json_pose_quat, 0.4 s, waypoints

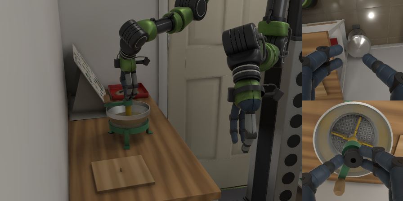R 584 104 179, 0 1 -100, -22 97 0, 22, tips 0 -21 144, 12 17 146, -12 19 146. L 383 611 209, 0 0 -100, 17 99 0, 30, tips 0 24 146, 12 -23 147, -12 -23 147. Base. Camera 737 1267 569, -19 -92 -34, -98 20 -1
{"right": {"position": [0.584, 0.104, 0.179], "rotation": [0.001, -0.113, 0.994, 0.003], "gripper": 0.022, "thumb": [0.000, -0.021, 0.144], "index": [0.012, 0.017, 0.146], "middle": [-0.012, 0.019, 0.146]}, "left": {"position": [0.383, 0.611, 0.209], "rotation": [0.000, -0.085, -0.996, 0.001], "gripper": 0.030, "thumb": [0.000, 0.024, 0.146], "index": [0.012, -0.023, 0.147], "middle": [-0.012, -0.023, 0.147]}, "base": [0.000, 0.000, 0.000]}

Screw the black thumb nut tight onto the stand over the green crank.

{"right": {"position": [0.585, 0.103, 0.179], "rotation": [-0.001, -0.428, 0.904, 0.001], "gripper": 0.028, "thumb": [0.000, -0.023, 0.144], "index": [0.012, 0.020, 0.146], "middle": [-0.012, 0.022, 0.146]}, "left": {"index": [0.012, -0.023, 0.146], "middle": [-0.012, -0.024, 0.147]}, "base": [0.000, -0.001, 0.000]}
